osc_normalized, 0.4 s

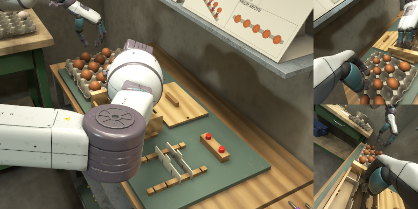R 741 5 95, 2 5 -100, 14 99 5, 17, tips 21 41 154, 30 75 154, 6 80 155. L 782 292 174, 0 0 -100, -89 46 0, 19, tips 21 -39 153, 29 -78 155, 5 -78 154. Base. Camera 258 -919 801, 47 66 -58, 83 -56 2

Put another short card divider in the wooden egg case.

[0.023, -0.293, 0.207, -0.010, 0.021, -0.347, 0.76, 0.000, 0.000, 0.000, 0.000, 0.000, 0.000, 0.003, -0.037, -0.004, 0.000, 0.000, 0.000, 0.000, 0.000, 0.000, 0.68, 0.000, 0.000, 0.000, 0.000, 0.000, 0.000, 0.000, 0.000, 0.000, 0.000, 0.000, 0.000]
